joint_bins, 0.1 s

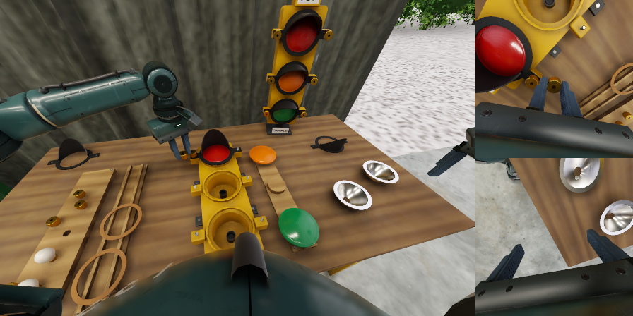R joints 136 95 -118 116 -85 108 -70, 321 -448 1025, 0 0 -100, 100 5 0, 110. L joints 92 44 -86 101 93 -96 103, 463 189 981, -1 0 -100, -72 69 1, 23. Torso joints 374. Base. Head 3 44. Camera 111 4 1306, 72 4 -69, 5 -100 0

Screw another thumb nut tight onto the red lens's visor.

129 127 129 128 129 129 128 255 132 113 125 116 129 129 155 0 126 128 128 128 128 128
